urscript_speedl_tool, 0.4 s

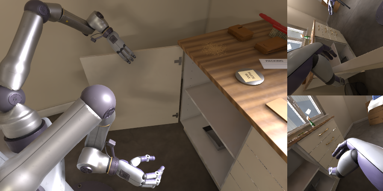R -10 725 357, 76 42 50, 55 1 -84, 40, tips 17 24 137, 25 79 138, 6 80 137, -14 81 134. L -150 631 973, 43 86 26, -46 -4 89, 80, tips 16 -3 137, 27 -99 138, 6 -100 138, -16 -100 134. Camera 1479, -6 70 71, 100 8 0

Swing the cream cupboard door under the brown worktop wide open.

speedl(in_tool([0.000, 0.000, 0.000, 0.00, 0.00, 0.00]), a=5) # right
rq_move(158) # right
set_thumb([0.000, 0.000, 0.000]) # right
set_index([0.000, 0.000, 0.000]) # right
set_middle([0.000, 0.000, 0.000]) # right
set_ring([0.000, 0.000, 0.000]) # right
speedl(in_tool([-0.021, 0.006, -0.075, 0.00, 0.00, 0.00]), a=5) # left
rq_move(16) # left
set_thumb([-0.001, 0.027, 0.000]) # left
set_index([0.003, -0.023, 0.002]) # left
set_middle([0.000, -0.024, 0.000]) # left
set_ring([-0.001, -0.024, 0.000]) # left
